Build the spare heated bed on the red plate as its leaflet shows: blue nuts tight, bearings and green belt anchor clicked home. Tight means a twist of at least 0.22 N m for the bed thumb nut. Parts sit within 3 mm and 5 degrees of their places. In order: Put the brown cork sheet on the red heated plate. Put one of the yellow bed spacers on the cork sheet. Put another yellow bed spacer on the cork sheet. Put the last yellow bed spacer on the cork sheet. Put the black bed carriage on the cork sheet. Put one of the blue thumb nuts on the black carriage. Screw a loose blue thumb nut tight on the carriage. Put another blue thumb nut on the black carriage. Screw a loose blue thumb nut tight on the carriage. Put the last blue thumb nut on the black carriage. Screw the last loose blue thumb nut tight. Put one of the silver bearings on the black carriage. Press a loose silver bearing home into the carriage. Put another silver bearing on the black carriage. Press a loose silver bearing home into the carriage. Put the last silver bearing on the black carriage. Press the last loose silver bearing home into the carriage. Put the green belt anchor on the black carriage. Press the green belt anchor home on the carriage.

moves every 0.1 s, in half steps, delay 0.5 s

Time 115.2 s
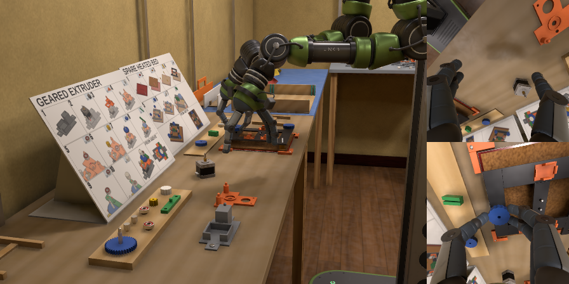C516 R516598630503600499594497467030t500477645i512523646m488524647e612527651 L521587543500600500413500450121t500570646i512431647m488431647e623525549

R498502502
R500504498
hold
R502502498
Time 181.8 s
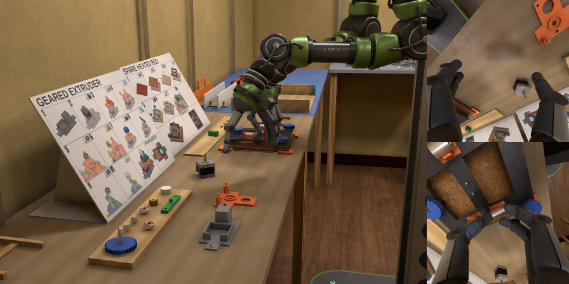C516 R538598609503600497581496442012t500484645i512518646m488509644e619528650 L521587543500600500413500450121t500570646i512431647m488431647e623525549

hold
hold
hold
hold
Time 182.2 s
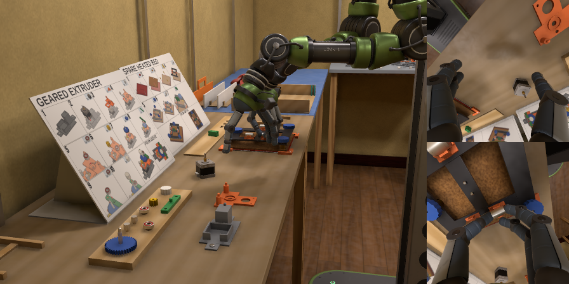C516 R538599609503600497581496442012t500484645i512518646m488509644e619527650 L521587543500600500413500450121t500570646i512431647m488431647e623525549

Rt500506498i500490497
Rt500502499i500496499
Rt500499500i500501500m500501500
Rt500498500i500502500m500502500
Rt500497500i500503500m500504500
Rt500496500i500504500m500505500
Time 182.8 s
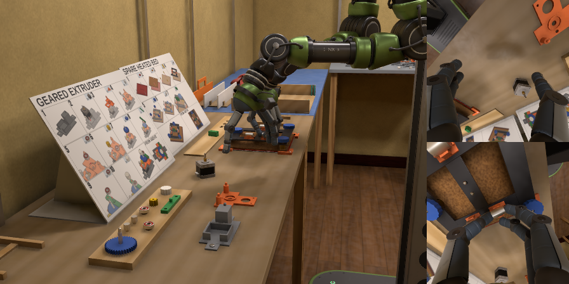C516 R538598609503600497581496442012t500484645i512518646m488509644e619528650 L521587543500600500413500450121t500570646i512431647m488431647e623525549

Rt500493500i500506500m500511502
Ri500503500m500511502
Ri500501500m500509502
Rm500506501
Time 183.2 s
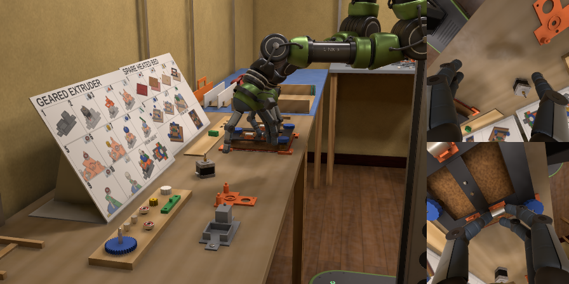C516 R538598609503600497581496442015t500483645i512520647m488509644e619528650 L521587543500600500413500450121t500570646i512431647m488431647e623525549

Rm500503501
R504488502
R504474500
R512468496498500496500m500501500
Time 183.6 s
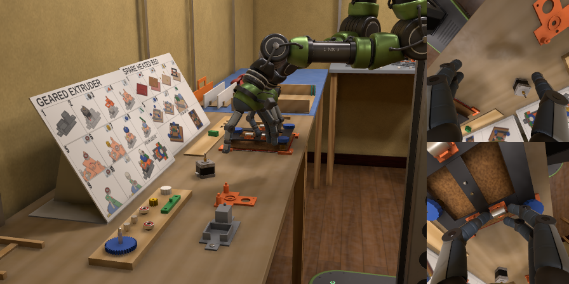C516 R538598609503600497581496442028t500476645i512525647m488518645e619527650 L521587543500600500413500450121t500570646i512431647m488431647e623525549

R520468492496500494500
R532480487492500490500
R538492485492500488500
R532506487492500490500
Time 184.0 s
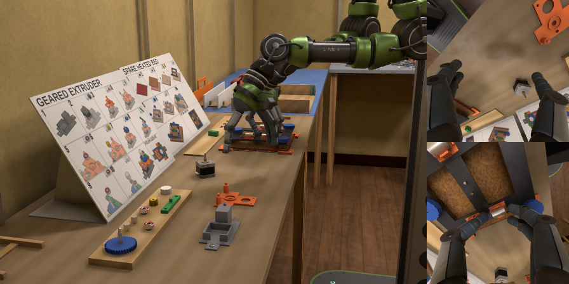C516 R538598609503600497581496442032t500475645i512525647m488524646e619528650 L521587543500600500413500450121t500570646i512431647m488431647e623525549

R520516492
R510522496
R504526498
R504530500t500499501
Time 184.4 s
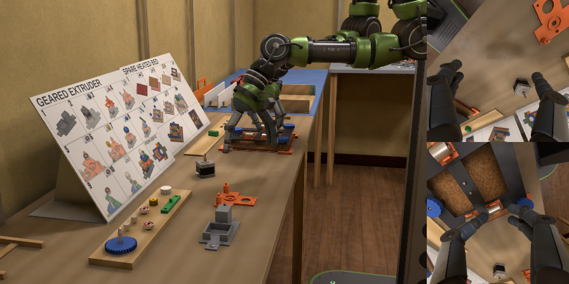C516 R540594608506600496581493442033t500475645i512525647m488525646e620528651 L521587543500600500413500450121t500570646i512431647m488431647e623525549

R506536500t500497502
hold
R508534498t500494504
Rt500492505
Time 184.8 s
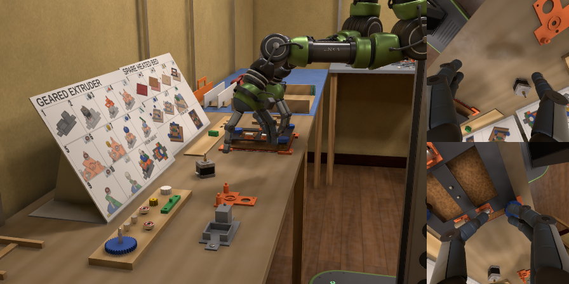C516 R544595606510599493581488442032t500476645i512525647m488525646e621528651 L521587543500600500413500450121t500570646i512431647m488431647e623525549

Rt500491505
Rt500490505
Rt500488506
R510532498t500487506
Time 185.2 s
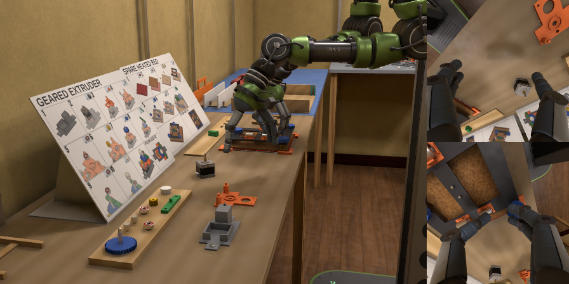C516 R543596606508599493581490442029t500479643i512525647m488525646e621528651 L522587543500600500413500450121t500570646i512431647m488431647e623525549

R508516498t500486506
R506500500t500493504i500496500m500497500
R494486510498508492500t500498501i500497499m500498499
R475478525500522494500t500505499i500494499m500495499
R449476547504542496500t500511496i500492498m500492498
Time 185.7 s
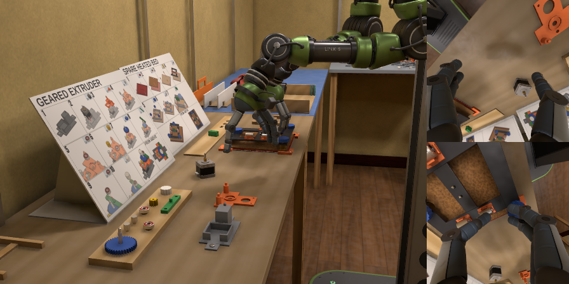C516 R543596606507600494581491442028t500479643i512525647m488525646e621528651 L522587543499600500413500450121t500570646i512431647m488431647e623525549

R428478564506558500500t500511496i500492498m500492498
R410486580510572502500t500497501i500502501m500501501
R398490590510582502500
R390492595512588502500
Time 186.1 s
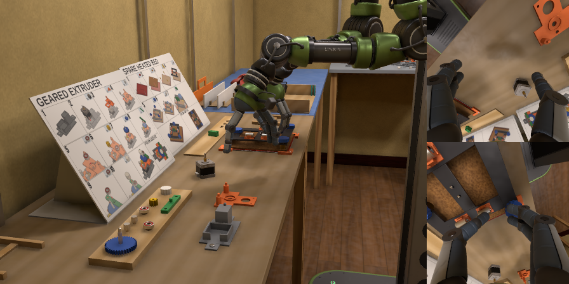C516 R544595606508599494580490441029t500477646i512523647m488523646e621528651 L522587543500600500413500450121t500570646i512431647m488431647e623525549

R388494597512590504500
R390494598510588504500
R396494594510586506500
R408494584508576504500
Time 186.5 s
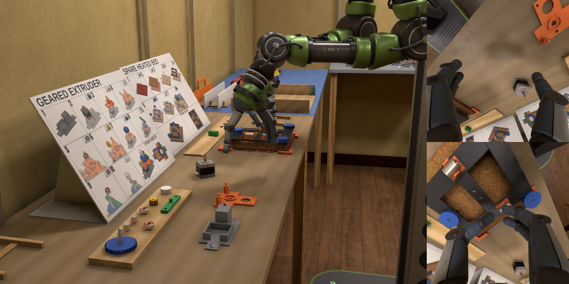C516 R534592614508599494562490422014t500485643i512516645m488516645e614527648 L521587543500600500413500450121t500570646i512431647m488431647e623525549

R420494572508566504500
R439496555506550504500
R457496541504536504500
R475498525502522502500
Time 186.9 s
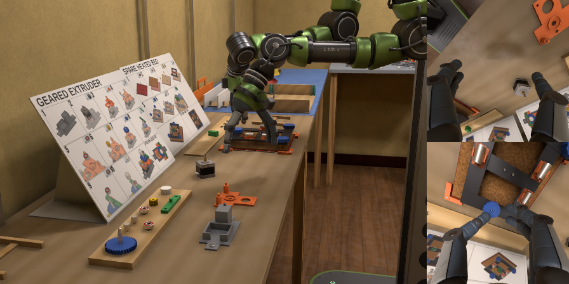C516 R516591629504600496519496402025t500478645i512521647m488521646e597522645 L521587543500600500413500450121t500570646i512431647m488431647e623525549

hold
hold
hold
R502498500
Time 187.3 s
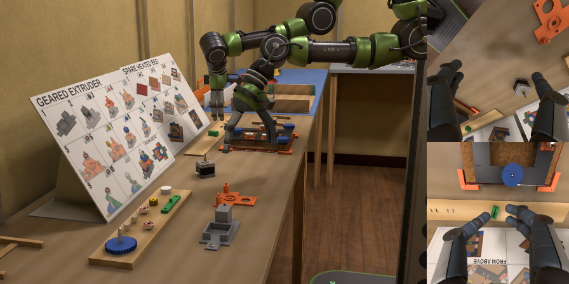C516 R502591641501600499481499402026t500478645i512521647m488521646e580514644 L521587543500600500413500450121t500570646i512431647m488431647e623525549

hold
hold
R502506500e498508500 L502508500e498508500
R502520500e498520500 L502520500e498522500
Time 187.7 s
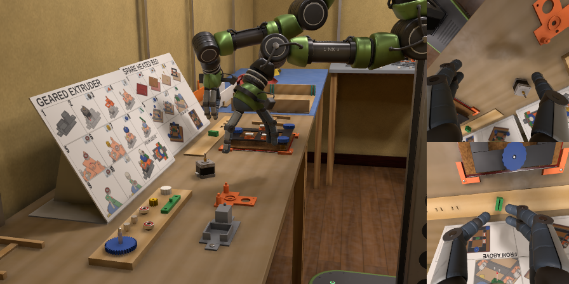C516 R499590644500600500472500404026t500478645i512521647m488521646e575512645 L521587543500600500413500450121t500570646i512431647m488431647e623525549

R502532502e500532500 L502530500e498534500
R502532502e500532500 L502530502e498534500
hold
hold
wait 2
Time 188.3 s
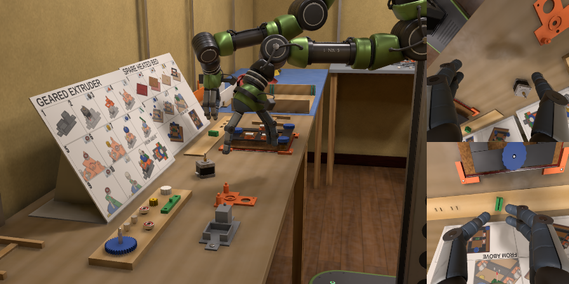C516 R499591644500600500472500404026t500478645i512521647m488521646e575512645 L521589543500600500413500450121t500570646i512431647m488431647e623526549

R504504500500508500500
R502508500500514500500 L502500500
R502514500500526502500
R502522500500534502500
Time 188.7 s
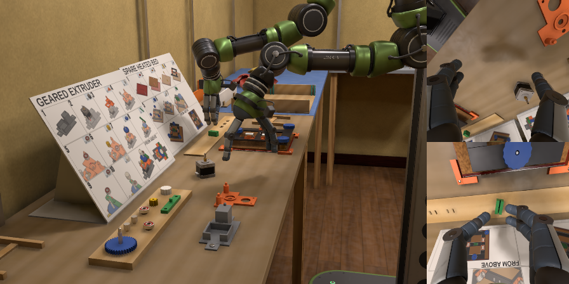C516 R499595644500600500472500404026t500478645i512521647m488521646e575517645 L521592543500600500413500450121t500570646i512431647m488431647e623530549

R500526500500534502500
R502530500500528500500
R502534500
R502538500
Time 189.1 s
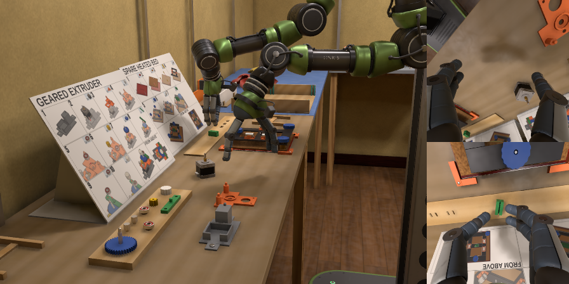C516 R499596644500600500468500405026t500478645i512521647m488521646e575516645 L521592543500600500413500450121t500570646i512431647m488431647e623530549

R502530500
hold
hold
Rt500504500i500496500m500496500
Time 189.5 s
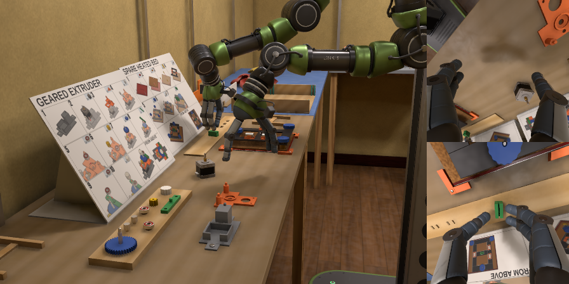C516 R499601644500600500453500412026t500478645i512521647m488521646e570513644 L521592543500600500413500450121t500570646i512431647m488431647e623530549

Rt500505500i500495500
Ri500495500m500496500
Rt500505500i500495500m500496500
Rt500505500i500495500m500496500
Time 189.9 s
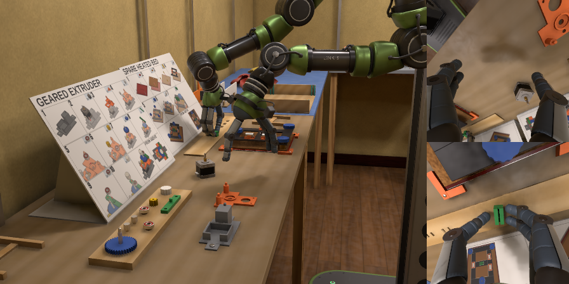C516 R499605644500600500451500413026t500478645i512521647m488521646e565508644 L521593543500600500413500450121t500570646i512431647m488431647e623530549

Rm500496500
Rt500502499i500498499m500499499
Rt500507497i500494498m500495498
Rt500511495i500491496m500492497
